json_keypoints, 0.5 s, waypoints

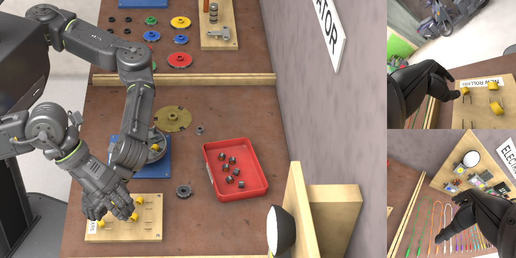R 561 -307 342, 0 0 -100, 100 0 0, 81, tips 13 -10 103, 18 89 104, 3 90 105, -11 90 102, -24 88 86. L 432 -173 71, 0 1 -100, 56 83 0, 12, tips 12 -22 104, 13 -57 106, 5 -36 62, -8 -34 56, -18 -33 50. Base. Camera 979 -905 1235, -27 66 -70, 92 39 1
{"right": {"points": [561.4, -307.4, 461.7, 510.8, -307.4, 341.9, 611.4, -307.5, 341.6], "thumb": [12.5, -10.4, 103.3], "index": [17.7, 89.0, 104.3], "middle": [3.3, 89.6, 105.3], "ring": [-10.5, 89.9, 102.2], "little": [-23.7, 87.8, 85.8]}, "left": {"points": [432.7, -173.6, 190.6, 441.2, -159.3, 70.7, 423.1, -186.3, 70.6], "thumb": [12.3, -21.8, 104.5], "index": [12.9, -57.4, 105.6], "middle": [5.1, -36.4, 62.2], "ring": [-8.4, -34.2, 55.7], "little": [-17.9, -32.9, 49.8]}, "base": [0.0, 0.0, 0.000]}

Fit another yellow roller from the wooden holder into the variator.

{"right": {"points": [561.0, -308.0, 461.6, 510.5, -308.0, 341.7, 611.1, -308.1, 341.5]}, "left": {"points": [435.6, -167.8, 152.3, 445.1, -153.9, 32.4, 427.1, -181.4, 32.3], "thumb": [12.4, -22.2, 104.5], "index": [12.0, -57.1, 105.7], "middle": [5.1, -36.5, 62.4], "ring": [-8.5, -34.1, 55.0], "little": [-17.7, -33.0, 49.8]}, "base": [0.0, -0.1, 0.000]}
